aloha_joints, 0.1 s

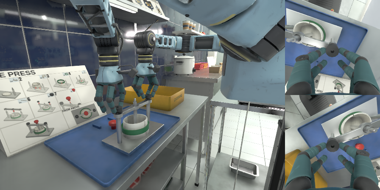R joints 92 20 -90 101 -88 90 -161, 414 -5 149, 0 0 -100, 47 88 0, 28, tips 19 -22 131, 19 23 131, -19 22 131, -19 -22 131. L joints 126 47 -129 115 -72 71 160, 430 192 149, 0 0 -100, -22 98 0, 29, tips 18 22 131, 19 -23 131, -19 -22 131, -19 22 131. Torso joints 687. Base. Camera 102 542 310, 50 -83 -25, -86 -51 -2
[2.203, 0.814, -2.245, 2.007, -1.256, 1.239, 2.784, 0.26, 0.018, 0.022, 0.131, 0.019, -0.023, 0.131, -0.019, -0.022, 0.131, -0.019, 0.022, 0.131, 1.614, 0.348, -1.567, 1.768, -1.529, 1.576, -2.807, 0.25, 0.019, -0.022, 0.131, 0.019, 0.023, 0.131, -0.019, 0.022, 0.131, -0.019, -0.022, 0.131, 0.687, 0.000, 0.000, 0.000]

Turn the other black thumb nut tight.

[2.209, 0.817, -2.253, 2.009, -1.253, 1.238, 2.883, 0.11, 0.018, 0.010, 0.126, 0.019, -0.002, 0.123, -0.019, -0.002, 0.123, -0.019, 0.002, 0.123, 1.613, 0.344, -1.565, 1.762, -1.533, 1.576, -2.912, 0.11, 0.019, -0.010, 0.126, 0.019, 0.003, 0.123, -0.019, 0.002, 0.123, -0.019, -0.002, 0.123, 0.687, 0.000, 0.000, 0.000]
